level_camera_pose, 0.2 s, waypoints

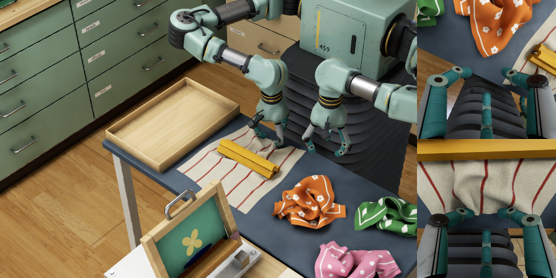R 131 1308 1481, 6 100 6, -30 -4 95, 48, tips 0 -33 146, 27 16 146, -28 16 146. L 258 1218 1332, 0 100 1, -96 0 -29, 60, tips 0 38 147, 33 -19 146, -33 -19 147. Base. Camera 1324, -3 66 75, 100 5 0
R533827620506600506470496595048t500500500i500500500m500500500 L564805583500600501404500471060t500500500i500500500m500500500 B500500500

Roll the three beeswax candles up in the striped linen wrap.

R532828620506600506472496596015t500501499i474484487m528484486 L565805583500600501404500471061m499500500 B501500500
